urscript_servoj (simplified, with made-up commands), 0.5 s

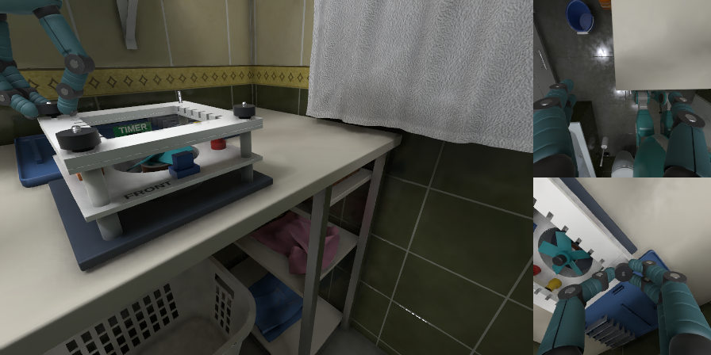R joints 112 45 -64 90 88 -99 15, 543 -55 852, 1 -1 -100, 59 81 0, 15, tips 0 -16 145, 12 16 146, -12 15 146. L joints 76 82 -18 131 -76 111 -21, 383 268 904, 0 0 -100, 0 -100 0, 126, tips 0 75 145, 12 -74 147, -12 -74 147. Torso joints 343. Base. Head -40 26. Camera 160 -59 895, 69 -58 -44, -64 -77 0
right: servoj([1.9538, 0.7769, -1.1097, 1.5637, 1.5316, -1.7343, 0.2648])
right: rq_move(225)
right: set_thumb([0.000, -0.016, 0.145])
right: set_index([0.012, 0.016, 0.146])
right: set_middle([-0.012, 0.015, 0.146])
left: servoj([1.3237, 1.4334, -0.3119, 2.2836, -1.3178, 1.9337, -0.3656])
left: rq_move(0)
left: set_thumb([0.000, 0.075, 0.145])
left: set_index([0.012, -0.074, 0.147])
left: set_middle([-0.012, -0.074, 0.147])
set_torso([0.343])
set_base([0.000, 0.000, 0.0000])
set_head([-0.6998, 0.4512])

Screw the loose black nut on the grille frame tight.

right: servoj([1.9414, 0.7647, -1.0906, 1.5551, 1.5236, -1.7431, 1.4564])
right: rq_move(254)
right: set_thumb([0.000, -0.004, 0.140])
right: set_index([0.012, 0.008, 0.143])
right: set_middle([-0.012, 0.007, 0.143])
left: servoj([1.3213, 1.4332, -0.3122, 2.2834, -1.3194, 1.9327, -0.3670])
set_base([0.000, 0.000, -0.0003])
